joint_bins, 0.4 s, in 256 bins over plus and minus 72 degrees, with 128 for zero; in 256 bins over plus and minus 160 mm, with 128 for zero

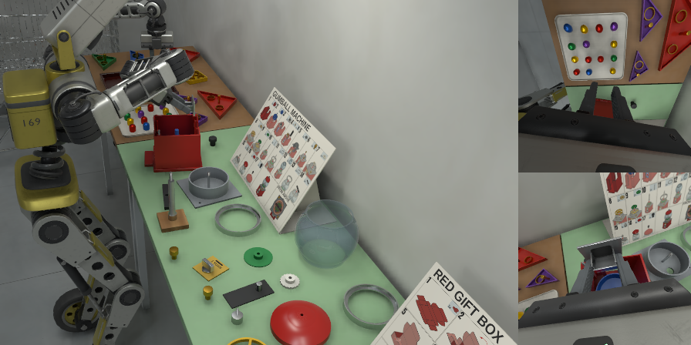R joints 107 -17 -107 99 -118 100 125, 406 98 194, 78 -20 -59, -19 -98 7, 40. L joints 124 75 -111 110 -78 98 -71, 379 363 239, 0 0 -100, 97 -26 0, 26. Torso joints 401. Base. Camera -40 -1518 1024, 34 77 -54, 92 -38 5

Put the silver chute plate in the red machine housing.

126 124 128 123 125 128 133 68 128 128 128 128 128 128 128 61 128 128 128 128
